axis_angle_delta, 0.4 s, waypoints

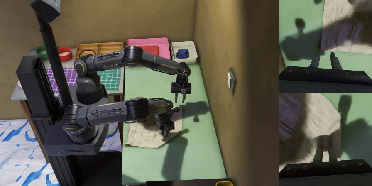R 484 -66 14, -1 1 -100, 64 -77 -2, 16. L 585 136 72, -6 -3 -100, -100 8 5, 31. Base. Camera 435 -1176 1368, -5 73 -68, 100 1 -6

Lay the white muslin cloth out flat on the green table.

right position: -0.3 0.3 -0.1; rotation: 0.03 -0.16 -0.99 0.7; gripper: 2.4
left position: 0.0 0.0 0.0
base: 0.0 0.0 -0.1
